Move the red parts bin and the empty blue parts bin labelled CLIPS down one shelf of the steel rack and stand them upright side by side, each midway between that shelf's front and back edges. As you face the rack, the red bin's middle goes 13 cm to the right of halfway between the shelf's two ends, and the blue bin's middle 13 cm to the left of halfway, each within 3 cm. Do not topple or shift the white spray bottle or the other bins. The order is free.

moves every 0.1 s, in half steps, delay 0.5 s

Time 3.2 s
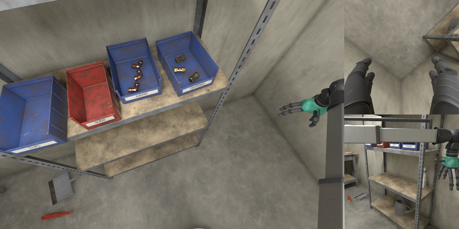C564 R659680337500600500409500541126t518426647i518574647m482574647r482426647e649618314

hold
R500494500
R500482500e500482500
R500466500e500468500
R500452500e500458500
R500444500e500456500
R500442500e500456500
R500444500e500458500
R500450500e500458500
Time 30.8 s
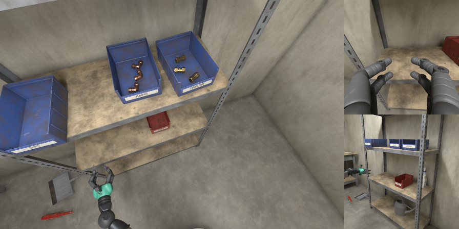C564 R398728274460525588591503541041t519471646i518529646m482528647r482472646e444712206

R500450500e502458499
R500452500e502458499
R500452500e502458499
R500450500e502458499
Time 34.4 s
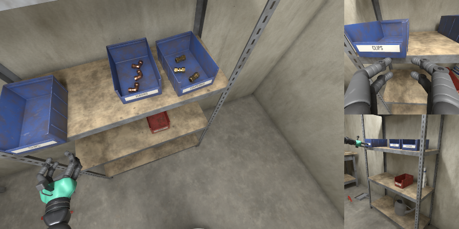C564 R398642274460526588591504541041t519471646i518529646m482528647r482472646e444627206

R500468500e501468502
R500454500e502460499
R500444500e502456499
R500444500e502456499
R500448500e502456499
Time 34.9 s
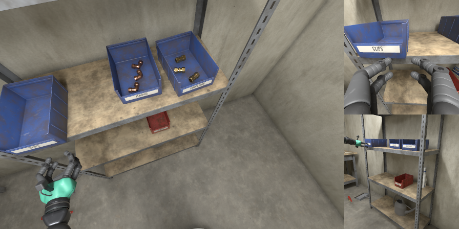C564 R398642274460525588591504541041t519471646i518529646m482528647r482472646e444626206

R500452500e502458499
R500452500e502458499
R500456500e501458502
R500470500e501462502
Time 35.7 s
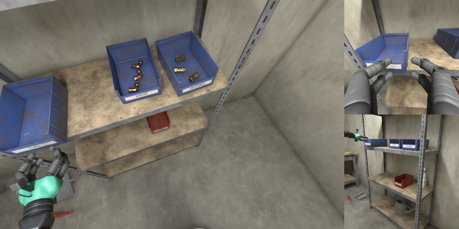C564 R398622274460524588591503541041t519471646i518529646m482528647r482472646e444608206

R488506543
R482510562495500498500
R479514571493500498500
R481516571491500499500
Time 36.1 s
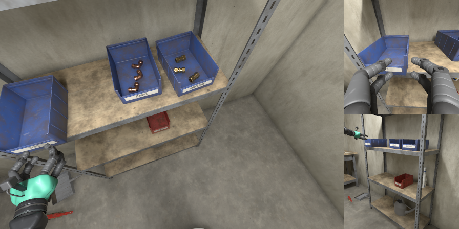C564 R398619274460526588591504541041t519471646i518529646m482528647r482472646e444603206

R483518566490498497500t500503500i500497500m500496500r500504500
R485518559490498497500i500496500m500495500r500505500
R487520552490500497500t500504500
R490520544490500497500t500504500i500496500m500495500r500505500
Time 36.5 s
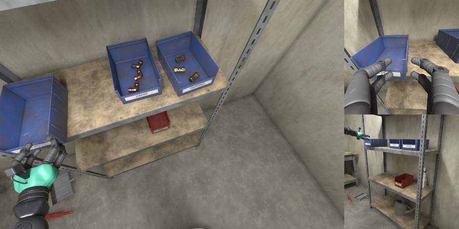C564 R395620282460528587591504541041t519471646i518529646m482528647r482472646e441603214

R492518537490500497500i500496500m500496500r500504500
R494516530490500497500t500503500
R495514523492500496500t500501500m500497499r500503499
R498508511t500508498i500488497m500486496r500513496
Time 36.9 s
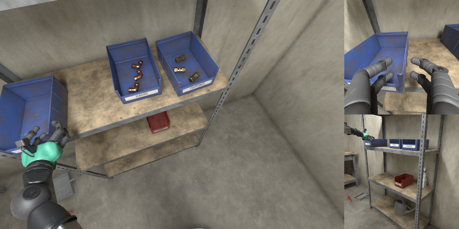C564 R392624297460534585591505541037t519473646i518527646m482526647r482474646e436603229

R499502503t500501500i500498500m500497499r500503499
Rt500508498i500489497m500489497r500511497
Rt500498502i500504502m500507503r500494503
Rt500501501i500500501m500501502r500499502
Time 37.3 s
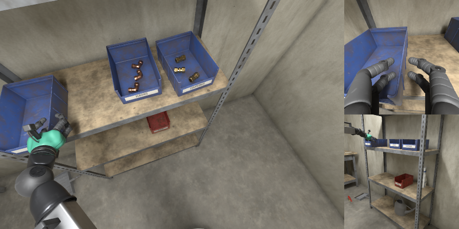C564 R390628305461541582591506541029t519477646i518522646m482521646r482479646e433603239

Rt500501501i500500502m500500502r500500502
Rt500504501i500497501
Rt500504500i500496500m500495500r500504500
Rt500504500i500495500m500495500r500504500
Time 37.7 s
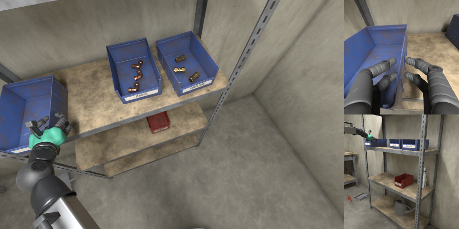C564 R389629307461543582591506540018t519482645i518516645m482514644r482486644e432603241

Rt500505500i500495500r500504500
Rt500505500i500496500m500495500r500504500
Rt500504500i500495500m500495500r500504500
Rt500505500i500495500m500495500r500504500
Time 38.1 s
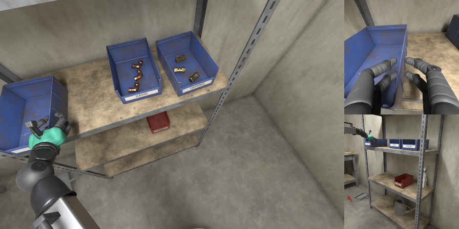C564 R389629307461543582591506540015t519484646i518515646m482514646r482486646e432603241

Rt500505500i500498500m500501500r500499500
Rt500504498i500493497m500492496r500508497
Rt500514492i500478488m500477487r500523488
Rt500523485i500465477m500464476r500535477
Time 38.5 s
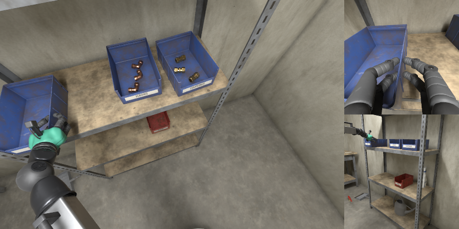C564 R389629307461543582591506540004t519490647i518510647m482509647r482491646e432603241

Rt500525484i500463474m500463474r500537474
hold
Ri500465475
hold
hold
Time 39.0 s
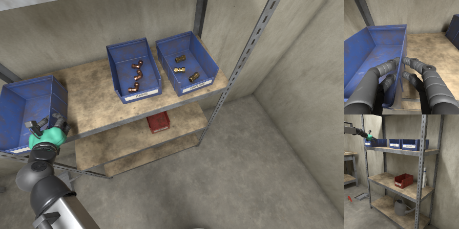C564 R389629307461543582591506540000t519493646i518508647m482507646r482492646e432603241

R502492499501500504500
R505484496505498509500
R510474488508496512500
R517468477511494513500
R528474460508496510500i500468477m500464475r500535476
R540482441505498507500
R553488428
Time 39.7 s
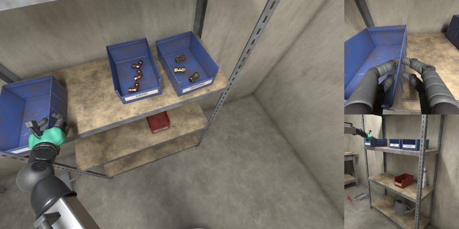C564 R390629307460541582591507540000t519494646i518506646m482506646r482494646e433603240

R562492425502498506500
R562494423
R558496418
R556496414503498501500
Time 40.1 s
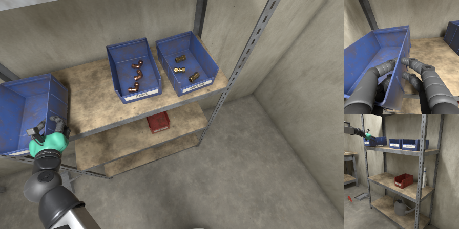C564 R394624300455534583589510544000t518492646i518505645m482506646r482494646e439603235

R554496415501496502500t500526483
R555494417501496502500
R556494418501494504500
R551496424501492502500
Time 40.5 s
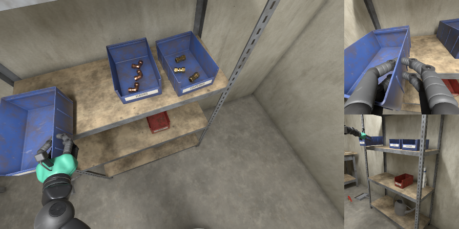C564 R407623283454533582589511545000t518492646i518505645m482506646r482494646e453603219

R546496433501492502500
R536498447499492503500
R526498461499494503500
R514498480
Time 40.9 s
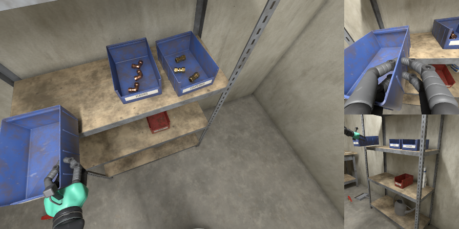C564 R419623264452533581587511547000t518492646i518505645m482506646r482494646e467603201

hold
R500494500t500527482i500468478m500465476
R500494500501500504500
hold
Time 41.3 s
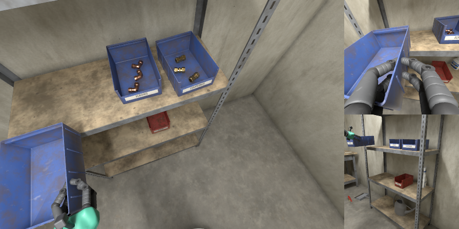C564 R428624250447534578585511552000t518492646i518505645m482506646r482494646e480603189

R502498499
R502504499
R500512500501500504500e503516501
R500518500e503522501
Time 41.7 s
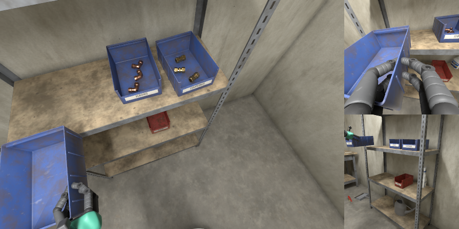C564 R429624249447534578584511553000t518492646i518505645m482506646r482494646e482603186

R500524500e503526501
R502530499e502532499
R502536499e502538499
R500542500e503542501
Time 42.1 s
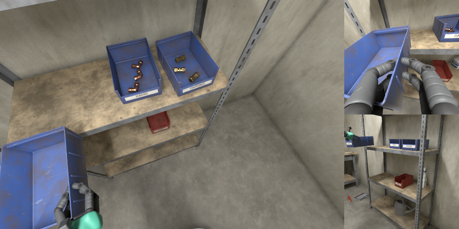C564 R429625249447534578584511553000t518492646i518505645m482506646r482494646e482604186

R500546500e501544502
R500552500e501544502
R502550499e501542502
R502546499e502542499
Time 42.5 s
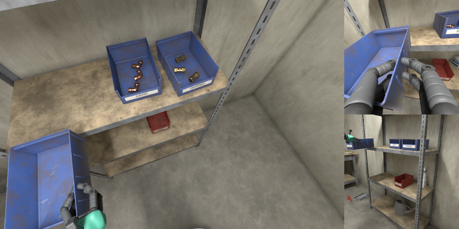C564 R429632249447534578584511553000t518492646i518505645m482506646r482494646e482610186

R502544499e502542499
R500544500e502542499
R500546500e500542500
R500546500e502542499
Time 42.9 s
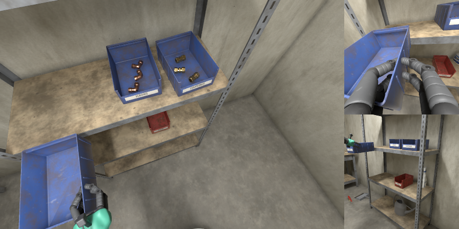C564 R429643249447535577584511553000t518492646i518505645m482506646r482494646e482620187

R500544500m499465478e502542499
R502544499e502542499
R501546497e502542499
R499546498e502542499
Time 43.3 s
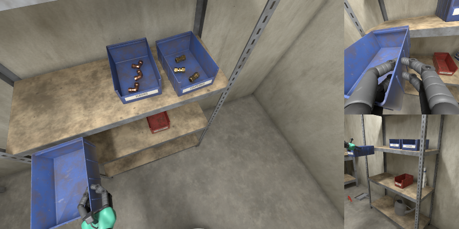C564 R429653249447535577584511553000t518492646i518505645m482506646r482494646e482630187

R500542500e502542499
R502544499e503542501
R502546499e503542501
R500546500t501528481m499465477e503542501
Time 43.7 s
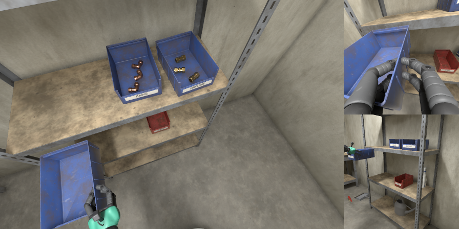C564 R429663249447536577584511553000t518492646i518505645m482506646r482494646e482640187

R500546500i499469479r499535476e503542501
R500542500e502542499
R500542500e502542499
R502544499e502542499
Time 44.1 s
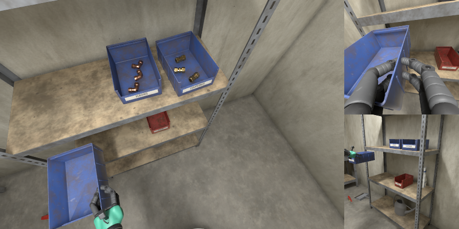C564 R429673249447536577584511553000t518492646i518505645m482506646r482494646e482650187

R502544499e502542499
R500546500e503542501
R500546500e503542501
R502544499e502542499
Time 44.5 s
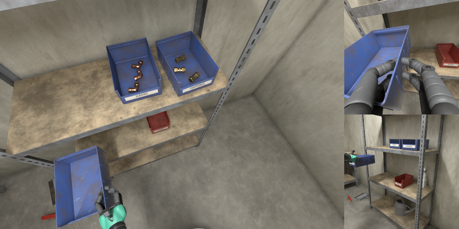C564 R429683249447535577584511553000t519492646i518505645m482506646r482494646e482660187

R502544499e502542499
R500544500e502542499
R500544500e502542499
R500544500e502542499
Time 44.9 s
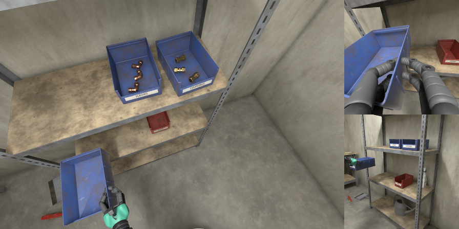C564 R429694249447536577584511553000t519492646i518505645m482506646r482494646e482670187

R500544500e502542499
R502544499e502542499
R502544499e502542499
R500542500e502542499
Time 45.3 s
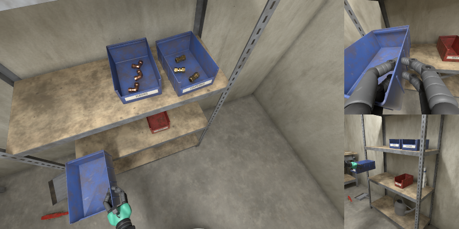C564 R429703249447535577584511553000t519492646i518505645m482506646r482494646e482680187

R500538500i499469479m499466478r499535476e502542499
R499530498e503542497
R501522497e504530499
R502514499e503516501
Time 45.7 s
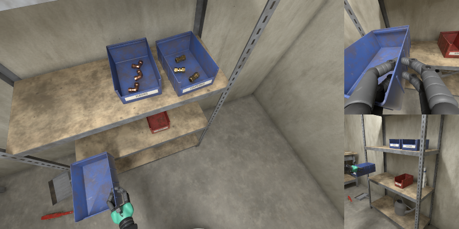C564 R429713249447535577584511553000t519492646i518505645m482506646r482494646e482690187

R500506500e503506501
R500500500
hold
hold
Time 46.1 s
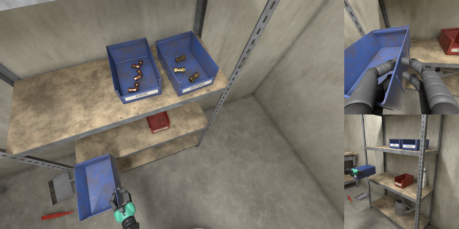C564 R429722249447534578584511553000t519493646i518505645m482506646r482494646e482700186

hold
R500498500
R500508500e503510501
R500520500e503524501
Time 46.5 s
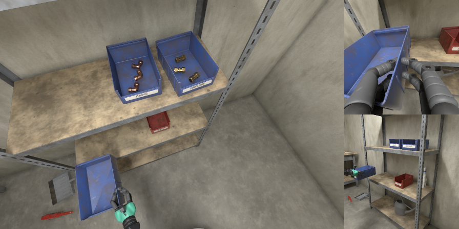C564 R429724249447534578584511553000t519492646i518505645m482506646r482494646e482703186

R500534500e503536501
R500546500e501542502
R502556499e501544502
R502552499e501544502
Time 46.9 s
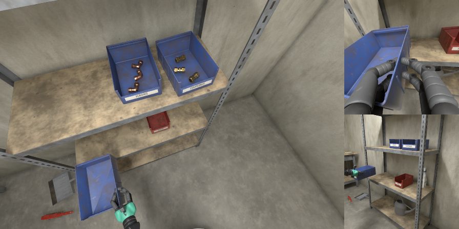C564 R429724249447534578584511553000t519493646i518505645m482506646r482494646e482703186

R500546500t500529480e503542501
R500542500e502542499
R500542500e502542499
R502544499e502542499
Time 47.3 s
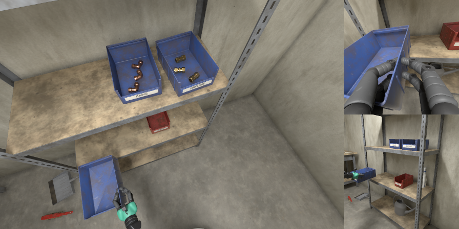C564 R429734249447535577584511553000t519492646i518505645m482506646r482494646e482711187

R502540499e504542499
R500528500e504540499
R500512500
hold
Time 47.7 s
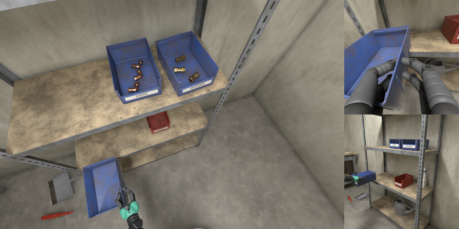C564 R429744249447535577584511553000t519493646i518505645m482506646r482494646e482721187

hold
hold
hold
R501492521502500506500
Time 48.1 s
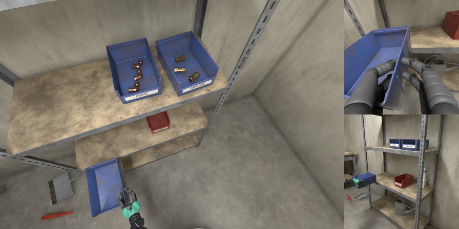C564 R429752249447534578584511553000t518493646i518505645m482506646r482494646e482731187

R503488544505500507500
R502484565507500508500
R503482580507500508500
R505482592507500508500
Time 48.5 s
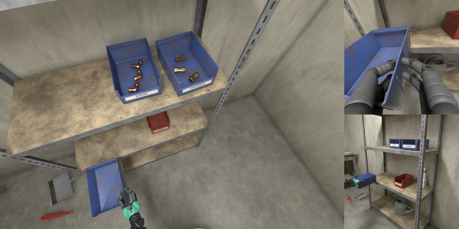C564 R429752249447534578584511553000t518493646i518505645m482506646r482494646e482731186

R507480597506500506500i499469480m499466479
R507482602505500507500
R505486602
R505488602504500505500
